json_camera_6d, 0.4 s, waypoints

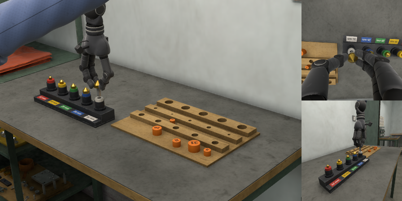R -180 -61 1716, 1 90 43, -72 -30 63, 18, tips 0 -21 176, 15 17 177, -15 22 178. Camera 751, -4 -92 -39
{"arm": {"position": [-0.180, -0.061, 1.716], "rotation": [-0.697, 0.314, -0.644, -0.717, -0.298, 0.630], "gripper": 0.018, "thumb": [0.000, -0.021, 0.176], "index": [0.015, 0.017, 0.177], "middle": [-0.015, 0.022, 0.178]}}

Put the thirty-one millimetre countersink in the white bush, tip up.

{"arm": {"position": [-0.180, -0.054, 1.719], "rotation": [-0.697, 0.315, -0.644, -0.717, -0.298, 0.630], "gripper": 0.003, "thumb": [0.000, 0.007, 0.162], "index": [0.015, -0.004, 0.168], "middle": [-0.015, -0.003, 0.168]}}
